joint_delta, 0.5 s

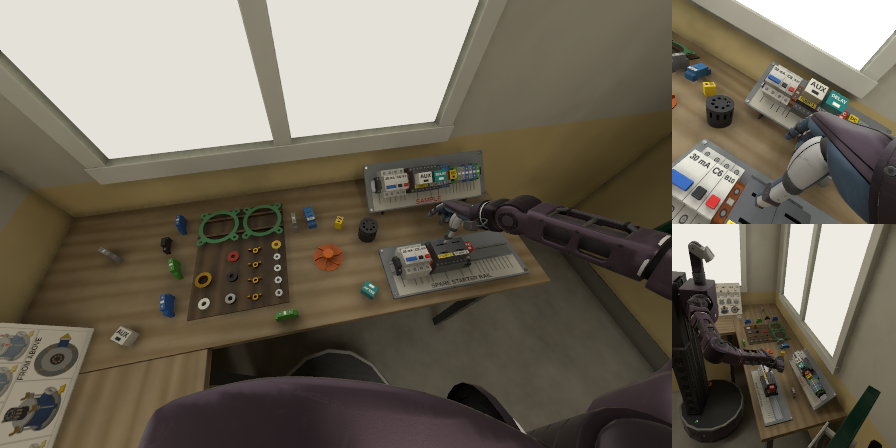R joints 76 65 -106 96 83 -23 21, 500 -240 126, -8 26 -96, 96 28 0, 52, tips 13 -5 105, 13 83 105, 6 36 62, -9 34 55, -19 33 49. Torso joints 716. Base. Camera 122 3 665, 56 5 -83, 8 -100 0

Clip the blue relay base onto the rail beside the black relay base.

R464326548513172383840501t501500499i500500500m500500500r500500500l501500500 B500500500
